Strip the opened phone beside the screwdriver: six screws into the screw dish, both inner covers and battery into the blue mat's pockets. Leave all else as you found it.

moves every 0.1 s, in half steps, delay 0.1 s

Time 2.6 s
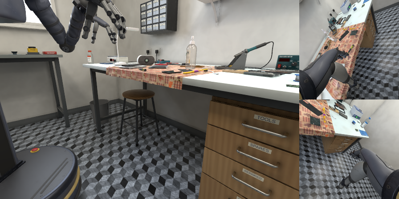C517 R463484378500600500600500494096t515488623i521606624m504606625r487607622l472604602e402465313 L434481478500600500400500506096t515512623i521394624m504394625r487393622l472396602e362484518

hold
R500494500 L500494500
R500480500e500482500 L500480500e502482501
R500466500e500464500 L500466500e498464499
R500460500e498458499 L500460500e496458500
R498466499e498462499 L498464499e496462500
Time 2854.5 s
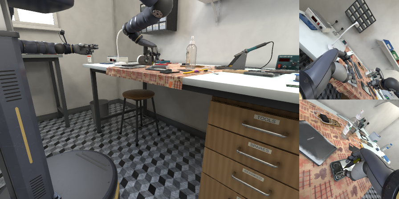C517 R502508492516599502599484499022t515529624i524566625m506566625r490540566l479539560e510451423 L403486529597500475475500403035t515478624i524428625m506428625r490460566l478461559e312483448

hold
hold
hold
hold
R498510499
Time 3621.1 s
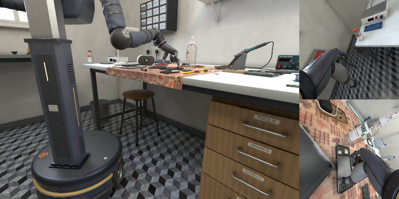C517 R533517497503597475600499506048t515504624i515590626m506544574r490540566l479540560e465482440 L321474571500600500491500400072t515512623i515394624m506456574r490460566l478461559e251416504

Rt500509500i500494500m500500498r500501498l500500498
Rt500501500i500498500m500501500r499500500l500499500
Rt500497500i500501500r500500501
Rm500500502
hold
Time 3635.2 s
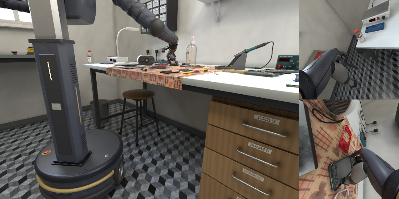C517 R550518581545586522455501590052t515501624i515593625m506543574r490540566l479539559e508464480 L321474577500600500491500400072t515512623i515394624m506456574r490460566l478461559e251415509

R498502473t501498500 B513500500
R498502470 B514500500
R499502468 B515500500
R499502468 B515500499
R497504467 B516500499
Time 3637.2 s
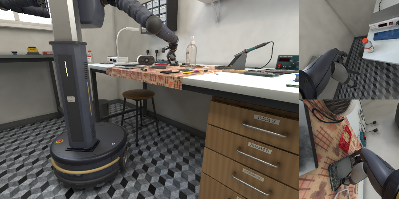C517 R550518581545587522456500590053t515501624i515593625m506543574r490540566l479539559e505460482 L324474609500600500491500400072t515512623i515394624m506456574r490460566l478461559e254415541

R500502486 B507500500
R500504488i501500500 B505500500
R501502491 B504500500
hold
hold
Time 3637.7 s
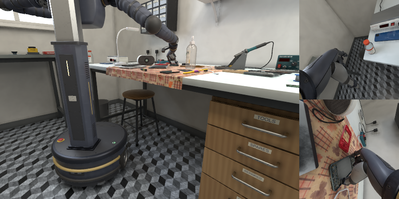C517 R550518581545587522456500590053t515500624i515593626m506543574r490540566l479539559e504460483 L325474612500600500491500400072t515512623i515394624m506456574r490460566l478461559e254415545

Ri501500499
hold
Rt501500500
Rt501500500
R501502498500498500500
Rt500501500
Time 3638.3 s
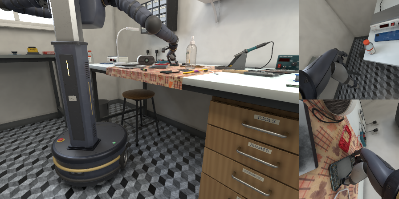C517 R550518581545587522456501590053t515500624i515593625m506543574r490540566l479539559e504460483 L325474612500600500491500400072t515512623i515394624m506456574r490460566l478461559e254415545

Ri501499501
hold
hold
R501502510500498500500
R503502521500494500500
R506502528498488499500
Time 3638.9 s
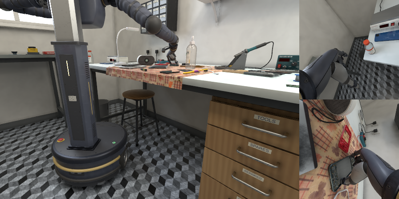C517 R550518582545587523454500589052t515501624i515591626m506543574r490540566l479539559e504460483 L325474612500600500491500400072t515512623i515394624m506456574r490460566l478461559e254415545

R509502530498480499500
R510504528498474499500i501502500
R512504526500472500500
R510504521499472502500i501503500
R511504516497470501500
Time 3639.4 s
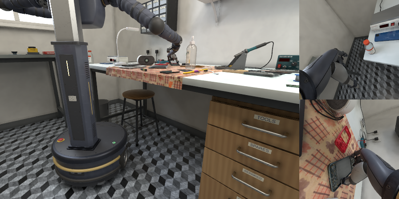C517 R552518590539586532437500578051t515501624i515591626m506543574r490540566l479539559e509460492 L325474612500600500491500400072t515512623i515394624m506456574r490460566l478461559e254415545

R512504515498470499500i501503499
R512504515500470500500i501503499
R510504514500470500500t499499500i501504499
R510502514500470500500
R511502512500470500500
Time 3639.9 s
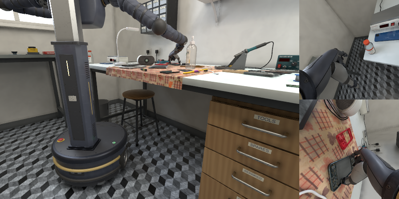C517 R555518594529587541418501558051t515502624i515592625m506543574r490540566l479539559e513459504 L325474612500600500491500400072t515512623i515394624m506456574r490460566l478461559e254415545

R511502512500470500500t500498500
R511502512500470500500i501503500
R511502512500470500500t500497500
R511502512500470500500
R511504512498470499500
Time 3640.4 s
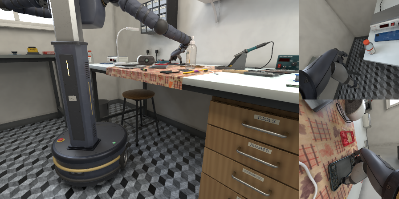C517 R557518598517586547406501533051t515502625i515592625m506543574r490540566l479539559e517457518 L325474612500600500491500400072t515512623i515394624m506456574r490460566l478461559e254415545

R511504512498470499500t500496500
R510504511499472502500
R508504510499480502500i501504500
R503502507498486499500t501495499e497456579
Re497474541
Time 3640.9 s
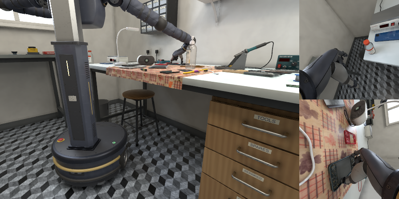C517 R559518601506586550401500511051t514502625i515592626m506543574r490540566l479539559e518448543 L325474612500600500491500400072t515512623i515394624m506456574r490460566l478461559e254415545

R498502499
hold
hold
R502496501500504500500e503522462
R498484499500508500500e509540420
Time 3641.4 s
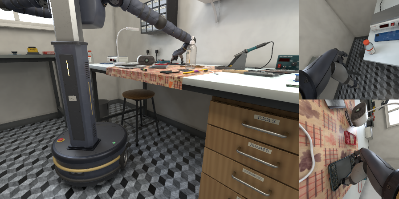C517 R559518601505587550400501510054t515499624i515593626m506543574r490540566l479539559e517444548 L325474612500600500491500400072t515512623i515394624m506456574r490460566l478461559e254415545

R493466493500510500500t500501500i500500499
R489452491500514500500t500496500i500504500
R484448487501518503500t500490499i500510499
R482450484500522504500
R483458482494526506500i500505499
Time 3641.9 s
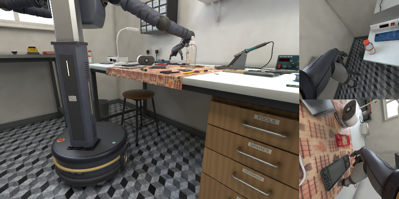C517 R557507598512587548403500523067t515491624i516603624m506543574r490540566l479539559e520451524 L325474612500600500491500400072t515512623i515394624m506456574r490460566l478461559e254415545

R484468480491528511500
R485472479490530512500
R485472479490530512500
R484472478491530511500e498488451
R484472478491532511500
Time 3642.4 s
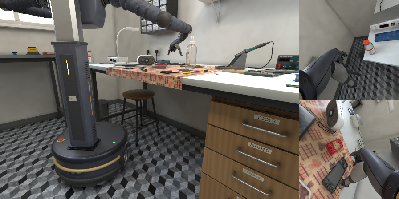C517 R553498592515592536413495550072t515488623i516605624m506543574r490540566l479539559e520448507 L325474612499600500491500400072t515512623i515394624m506456574r490460566l478461559e254415545

R486470477488532511500
R486472477488532511500
R485474479490532512500
R485474479490530512500
R486472477489530510500
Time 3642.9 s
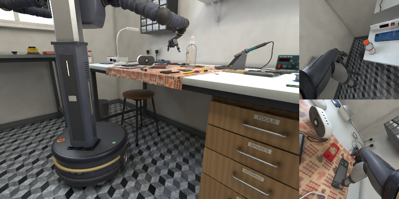C517 R549491585513597521433493574072t515488623i516605624m506543574r490540566l479539559e518446495 L325474612499600500491500400072t515512623i515394624m506456574r490460566l478461559e254415545

R486472477489532510500
R486472477490532512500
R486472477490532512500e495488475
R485472479488530511500
R485472479488530511500
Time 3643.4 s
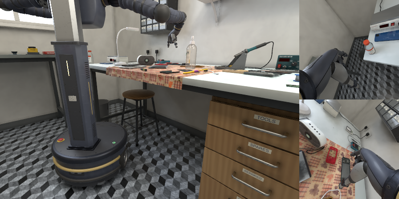C517 R545483579508599508459496591072t515488623i516605624m506543574r490540566l479539559e516445487 L325474612499600500491500400072t515512623i515394624m506456574r490460566l478461559e254415545

R488474478490532512500
R488476478491530511500
R491484487494518506500
R498494496
hold
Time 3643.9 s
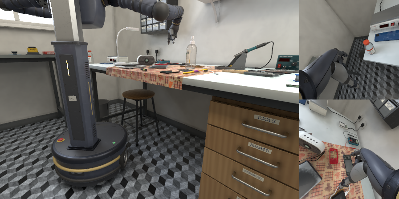C517 R541477573501600499481501598072t515488623i516605624m506543574r490540566l479539559e514444482 L325474612500600500491500400072t515512623i515394624m506456574r490460566l478461559e254415545

hold
hold
B496500500
B488500500
B479500500
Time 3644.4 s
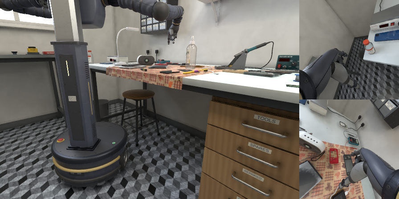C517 R541477573500600499481501598071t515488623i516605624m506543574r490540566l479539559e514444481 L325475612499600500491500400072t515512623i515394624m506456574r490460566l478461559e254415544

B471500500
B463500500
B456500500
B450500500
B445500500
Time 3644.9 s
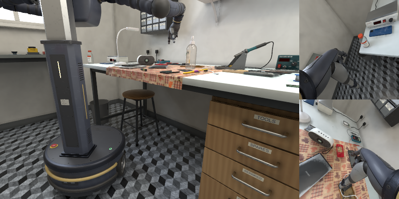C517 R540477553500600499481501598071t515488623i516605624m506543574r490540566l479539559e512443464 L323474592499600500491500400072t515512623i515394624m506456574r490460566l478461559e253415527

B440500500
B436500500
B433500500
B432500500
B432500500
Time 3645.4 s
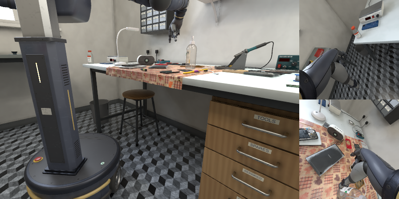C517 R537477518500600499481501598071t515488623i516605624m506543574r490540566l479539559e509444430 L320474557499600500491500400072t515512623i515394624m506456574r490460566l478461559e250415493

B432500501
B434500501
B437500500
B440500500
B444500500
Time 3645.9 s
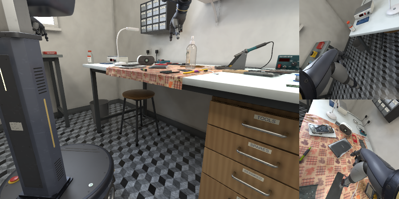C517 R534477481500600499481501598071t515488623i516605624m506543574r490540566l479539559e506444393 L317474520500600501491500400072t515512623i515394624m506456574r490460566l478461559e247415456

B450500500
B457500500
B465500500
B472500500
B480500500
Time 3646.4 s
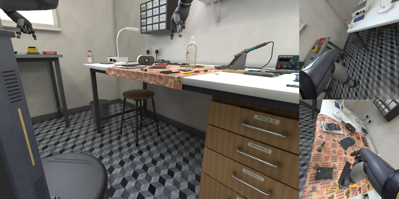C517 R532477457500600500481501598071t515488623i516605624m506543574r490540566l479539559e504444367 L315474495500600501491501400072t515512623i515394624m506456574r490460566l478461559e244415430

B488500500
hold
hold
hold
hold
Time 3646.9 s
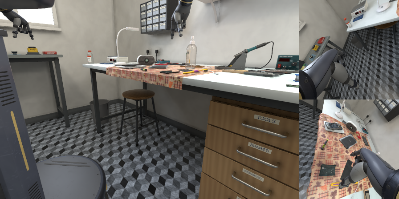C517 R531477453500600499481501598071t515488623i516605624m506543574r490540566l479539559e504444361 L315474491499600500491500400072t515512623i515394624m506456574r490460566l478461559e244415424

hold
hold
hold
hold
hold
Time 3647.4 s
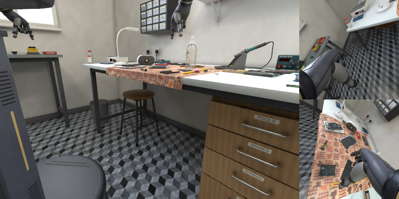C517 R531477453500600499481501598071t515488623i516605624m506543574r490540566l479539559e504444361 L315474491499600500491500400072t515512623i515394624m506456574r490460566l478461559e244415424

hold
hold
hold
hold
hold
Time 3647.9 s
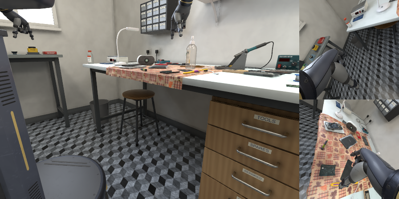C517 R531477453500600499481501598071t515488623i516605624m506543574r490540566l479539559e504444361 L315474491499600500491500400072t515512623i515394624m506456574r490460566l478461559e244415424

hold
hold
hold
hold
hold
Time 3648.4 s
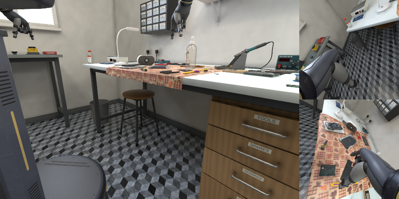C517 R531477453500600499481501598071t515488623i516605624m506543574r490540566l479539559e504444361 L315474491499600500491500400072t515512623i515394624m506456574r490460566l478461559e244415424

done
